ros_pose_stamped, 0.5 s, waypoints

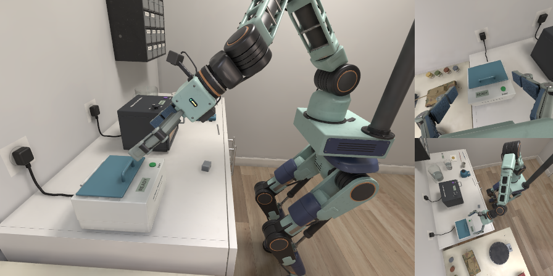R 604 369 204, 74 2 -67, 2 -100 -1, 138. Camera 452 778 422, 3 -89 -45, -100 -5 3
pose: {position: {x: 0.6043, y: 0.3691, z: 0.2041}, orientation: {x: -0.915, y: -0.006, z: -0.404, w: 0.010}}
gripper: {position: 0.1379}

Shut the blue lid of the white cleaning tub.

pose: {position: {x: 0.5973, y: 0.3680, z: 0.2182}, orientation: {x: -0.915, y: -0.006, z: -0.403, w: 0.008}}
gripper: {position: 0.1380}
